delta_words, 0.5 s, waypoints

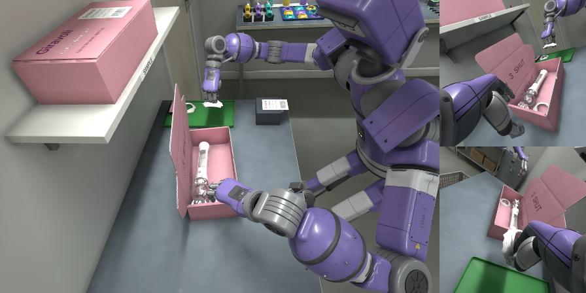R -57 608 835, 0 100 6, -27 6 -96, 0, tips 16 38 123, 17 52 125, 7 45 64, -10 43 57. L -6 567 331, -15 96 23, 75 26 -61, 60, tips 14 -9 124, 21 -84 125, 4 -84 125, -13 -85 122. Base. Camera 1552, -5 73 68, 100 6 0

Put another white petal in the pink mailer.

R right 9 down 1 near 153 tipaway 3 ccw 6 tipright 1t500502499i500499499m500500502r500499500 L right 0 open 1t500500500i500501500m500501500r500501500 B500500500
